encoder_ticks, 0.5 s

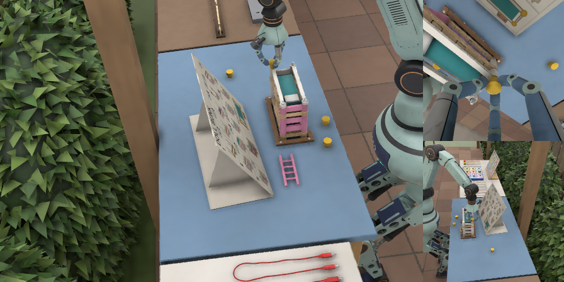R joints 36 10 110 8 51 37, 336 -250 182, 0 0 -100, 22 -98 0, 20, tips 0 -18 146, 18 7 146, -13 11 145. Torso joints 196. Base. Camera 548 1048 1164, 1 -70 -71, -99 8 -10
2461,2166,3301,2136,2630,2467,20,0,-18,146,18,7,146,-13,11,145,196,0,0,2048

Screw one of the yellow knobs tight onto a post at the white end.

2461,2167,3304,2137,2625,2514,5,0,3,134,-13,-5,127,8,-9,128,196,0,0,2048
